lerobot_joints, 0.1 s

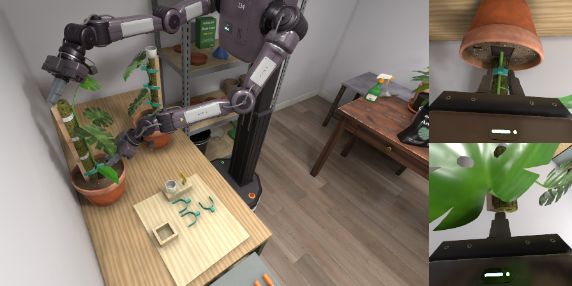R joints 75 -14 -1 19 -24 -43 -2, 826 61 1263, 62 48 -61, -62 78 -1, 0. L joints 35 6 -37 50 -3 -29 32, 736 80 974, 76 -15 -64, 19 98 0, 29. Torso joints 938. Base. Camera 780 789 1665, -45 -58 -68, -83 55 8
{"right_j1.pos": 74.8, "right_j2.pos": -13.9, "right_j3.pos": -1.1, "right_j4.pos": 19.5, "right_j5.pos": -23.7, "right_j6.pos": -43.0, "right_j7.pos": -1.7, "right_grip.pos": 0, "left_j1.pos": 35.2, "left_j2.pos": 6.4, "left_j3.pos": -37.4, "left_j4.pos": 50.2, "left_j5.pos": -3.2, "left_j6.pos": -29.3, "left_j7.pos": 32.0, "left_grip.pos": 26, "t1.pos": 938.3, "forward.pos": 0.0, "left.pos": 0.0, "turn_left.pos": 0.0}

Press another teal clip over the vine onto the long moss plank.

{"right_j1.pos": 76.6, "right_j2.pos": -14.2, "right_j3.pos": 0.0, "right_j4.pos": 14.2, "right_j5.pos": -22.1, "right_j6.pos": -42.1, "right_j7.pos": -3.8, "right_grip.pos": 0, "left_j1.pos": 28.0, "left_j2.pos": 12.0, "left_j3.pos": -37.3, "left_j4.pos": 64.1, "left_j5.pos": -2.2, "left_j6.pos": -34.6, "left_j7.pos": 33.0, "left_grip.pos": 26, "t1.pos": 938.0, "forward.pos": -0.1, "left.pos": 0.0, "turn_left.pos": 0.0}
